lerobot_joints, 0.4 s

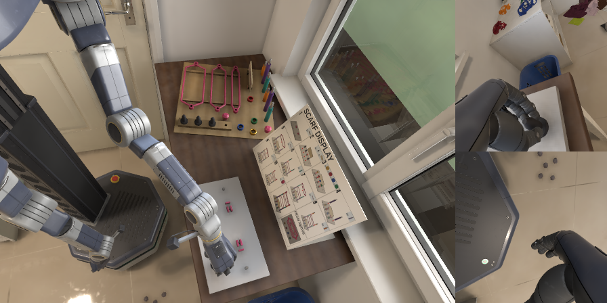R joints 75 0 -69 18 -17 -38 29, 66 -225 464, -81 12 -58, 50 -38 -78, 96, tips 15 -12 123, 21 106 124, 4 106 125, -13 107 122, -28 104 102. L joints -44 51 24 27 -10 -39 -14, 562 -199 795, 1 -1 -100, -74 68 -1, 10, tips 15 -35 124, 21 -59 125, 3 -60 125, -12 -55 122, -28 -57 109. Torso joints 635. Base. Camera 524 -324 1656, -1 53 -85, 97 21 12
{"right_j1.pos": 75.2, "right_j2.pos": -0.1, "right_j3.pos": -68.6, "right_j4.pos": 17.9, "right_j5.pos": -16.6, "right_j6.pos": -38.2, "right_j7.pos": 29.1, "right_grip.pos": 100, "right_thumb_x.pos": 15.0, "right_thumb_y.pos": -12.1, "right_thumb_z.pos": 123.1, "right_index_x.pos": 21.1, "right_index_y.pos": 105.7, "right_index_z.pos": 124.2, "right_middle_x.pos": 4.0, "right_middle_y.pos": 106.3, "right_middle_z.pos": 125.3, "right_ring_x.pos": -12.5, "right_ring_y.pos": 106.7, "right_ring_z.pos": 121.6, "right_little_x.pos": -28.2, "right_little_y.pos": 104.4, "right_little_z.pos": 102.2, "left_j1.pos": -44.5, "left_j2.pos": 51.1, "left_j3.pos": 24.2, "left_j4.pos": 27.3, "left_j5.pos": -10.5, "left_j6.pos": -39.3, "left_j7.pos": -14.1, "left_grip.pos": 10, "left_thumb_x.pos": 15.5, "left_thumb_y.pos": -34.9, "left_thumb_z.pos": 124.0, "left_index_x.pos": 21.4, "left_index_y.pos": -59.4, "left_index_z.pos": 125.1, "left_middle_x.pos": 3.5, "left_middle_y.pos": -60.2, "left_middle_z.pos": 125.1, "left_ring_x.pos": -12.4, "left_ring_y.pos": -55.1, "left_ring_z.pos": 121.8, "left_little_x.pos": -27.7, "left_little_y.pos": -57.0, "left_little_z.pos": 109.3, "t1.pos": 635.3, "forward.pos": 0.0, "left.pos": 0.0, "turn_left.pos": 0.0}

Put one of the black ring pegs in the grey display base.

{"right_j1.pos": 75.2, "right_j2.pos": -0.1, "right_j3.pos": -68.6, "right_j4.pos": 17.9, "right_j5.pos": -16.6, "right_j6.pos": -38.2, "right_j7.pos": 29.1, "right_grip.pos": 100, "right_thumb_x.pos": 14.9, "right_thumb_y.pos": -12.0, "right_thumb_z.pos": 123.1, "right_index_x.pos": 21.1, "right_index_y.pos": 105.6, "right_index_z.pos": 124.3, "right_middle_x.pos": 3.9, "right_middle_y.pos": 106.3, "right_middle_z.pos": 125.3, "right_ring_x.pos": -12.6, "right_ring_y.pos": 106.7, "right_ring_z.pos": 121.6, "right_little_x.pos": -28.2, "right_little_y.pos": 104.3, "right_little_z.pos": 102.2, "left_j1.pos": -43.8, "left_j2.pos": 51.7, "left_j3.pos": 24.0, "left_j4.pos": 24.2, "left_j5.pos": -10.7, "left_j6.pos": -36.9, "left_j7.pos": -13.9, "left_grip.pos": 0, "left_thumb_x.pos": 16.3, "left_thumb_y.pos": -45.1, "left_thumb_z.pos": 121.0, "left_index_x.pos": 20.9, "left_index_y.pos": -52.1, "left_index_z.pos": 122.5, "left_middle_x.pos": 3.8, "left_middle_y.pos": -55.8, "left_middle_z.pos": 123.3, "left_ring_x.pos": -12.4, "left_ring_y.pos": -55.0, "left_ring_z.pos": 121.8, "left_little_x.pos": -27.7, "left_little_y.pos": -57.0, "left_little_z.pos": 109.3, "t1.pos": 635.3, "forward.pos": 0.0, "left.pos": 0.0, "turn_left.pos": 0.0}
